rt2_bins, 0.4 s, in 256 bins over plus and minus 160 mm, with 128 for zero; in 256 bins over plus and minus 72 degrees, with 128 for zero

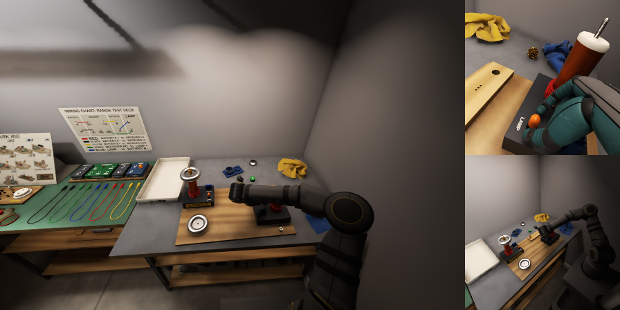R 493 -1 923, 43 -2 -90, -7 -100 -1, 15, tips 13 20 105, 13 58 106, 6 37 55. Base. Head -3 34. Camera 28 153 1512, 82 -5 -56, -6 -100 0

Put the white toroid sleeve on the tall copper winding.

0 121 130 142 128 129 128 198 128 127 128 128 130 128 128 128 131 128 128 128 128 128
